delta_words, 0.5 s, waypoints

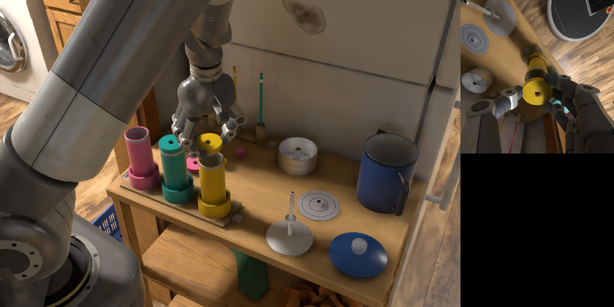R -67 613 815, -4 99 12, -95 0 -31, 52, tips 0 -38 175, 30 22 178, 0 37 178, -30 21 177. Base. Camera 823, -2 62 78, 100 3 0

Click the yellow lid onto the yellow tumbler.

R right 3 down 6 near 5 tipnear 1 close 14t500527492i500485495m500482496r500488495 B500500499
